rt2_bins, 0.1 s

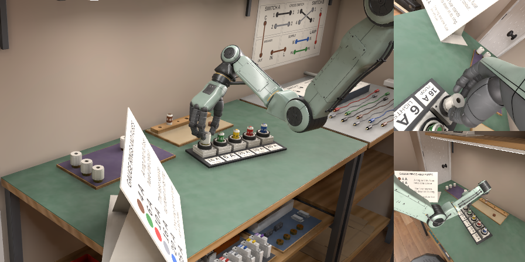R 586 -76 87, 0 0 -100, 23 97 0, 32, tips 20 30 149, 31 82 150, 8 81 150, -13 48 79. Base. Camera -130 1282 723, 45 -81 -38, -86 -51 8

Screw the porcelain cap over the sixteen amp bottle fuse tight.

0 128 128 128 128 128 126 203 128 130 128 128 127 128 128 126 128 128 128 128 128 128 128
